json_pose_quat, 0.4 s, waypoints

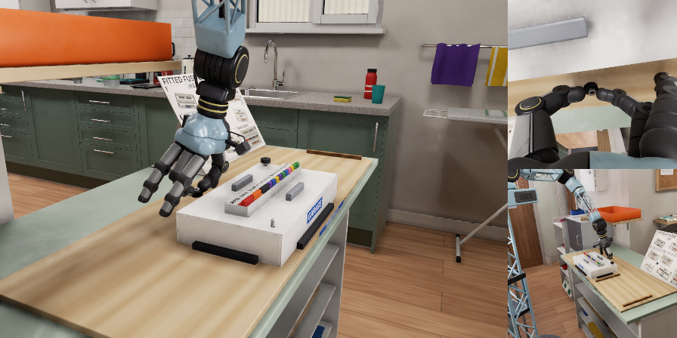R 650 -270 50, 21 -10 -97, 63 78 6, 17, tips 0 -24 158, 30 110 168, 0 16 160, -30 111 168. Camera 584 564 352, -7 -96 -29, -100 7 2
{"arm": {"position": [0.650, -0.270, 0.050], "rotation": [0.118, 0.335, 0.935, -0.012], "gripper": 0.017, "thumb": [0.000, -0.024, 0.158], "index": [0.030, 0.110, 0.168], "middle": [0.000, 0.016, 0.160], "ring": [-0.030, 0.111, 0.168]}}

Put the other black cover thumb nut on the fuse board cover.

{"arm": {"position": [0.657, -0.294, 0.073], "rotation": [0.136, 0.415, 0.898, 0.050], "gripper": 0.002, "thumb": [0.000, -0.021, 0.156], "index": [0.030, 0.111, 0.167], "middle": [0.000, 0.013, 0.158]}}
